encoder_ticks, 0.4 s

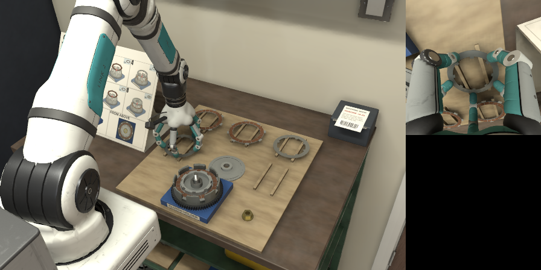R joints -16 49 97 0 33 -2, 592 151 36, 1 0 -100, 95 30 1, 90, tips 0 -53 146, 51 -17 147, 31 43 147, -32 43 146, -51 -17 147. Torso joints 786. Base. Camera -191 -444 845, 65 43 -63, 51 -86 -5
1869,2610,3151,2050,2426,2023,90,0,-53,146,51,-17,147,31,43,147,-32,43,146,-51,-17,147,786,0,0,2048

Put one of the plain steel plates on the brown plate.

1870,2601,3155,2052,2430,2021,73,0,-39,143,30,-10,142,19,25,142,-18,26,142,-30,-10,142,786,0,0,2048
